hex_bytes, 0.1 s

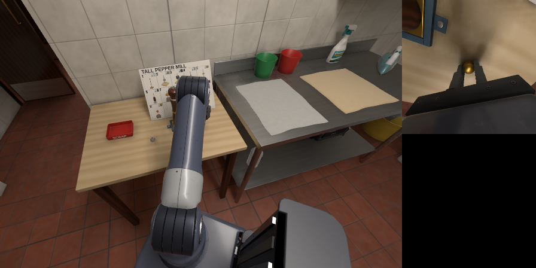R 5 726 707, 0 100 1, 58 0 81, 25. Camera 745, 0 75 66, 100 0 0

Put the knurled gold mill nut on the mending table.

8008008008008008009EE
